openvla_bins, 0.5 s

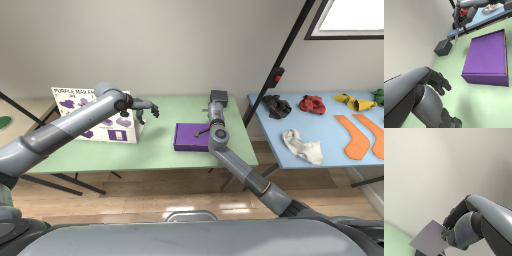R 99 -101 676, 4 -22 97, 3 -97 -22, 0, tips 16 41 122, 24 52 124, 6 53 125, -13 48 120. L -219 -49 656, 0 62 78, -73 54 -43, 60, tips 17 -9 124, 27 -85 125, 6 -85 124, -16 -86 121. Base. Head -1 52. Camera 662, 0 -62 -79

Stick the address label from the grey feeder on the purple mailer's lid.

90 183 90 131 125 125 0 128 128 128 128 128 128 128 128 128 128 128 128 128 128 128 128 128 128 160 128 128 128 128 128 128 128 128 128 128 128 128 128 128 128 128 128
